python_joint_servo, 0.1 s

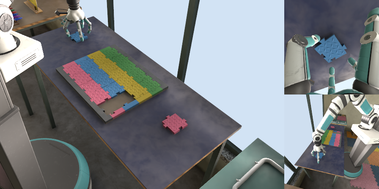R joints -12 51 92 0 35 34, 654 125 41, 0 0 -100, 94 -35 0, 107, tips 0 -62 147, 113 -37 129, 36 50 146, -36 50 147, -113 -36 129. Torso joints 732. Base. Camera -422 -890 938, 63 33 -70, 49 -87 3
arm.servo_j([-0.217, 0.897, 1.600, -0.009, 0.615, 0.585])
arm.gripper.move(0.107)
arm.move_thumb(0.000, -0.062, 0.147)
arm.move_index(0.113, -0.037, 0.129)
arm.move_middle(0.036, 0.050, 0.146)
arm.move_ring(-0.036, 0.050, 0.147)
arm.move_little(-0.113, -0.036, 0.129)
torso.move(0.732)
base.move(0.000, 0.000, 0.000)

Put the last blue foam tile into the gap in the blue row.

arm.servo_j([-0.216, 0.901, 1.600, -0.007, 0.610, 0.583])
arm.move_thumb(0.000, -0.061, 0.147)
arm.move_index(0.112, -0.036, 0.130)
arm.move_middle(0.037, 0.050, 0.146)
arm.move_ring(-0.036, 0.051, 0.147)
arm.move_little(-0.113, -0.036, 0.130)
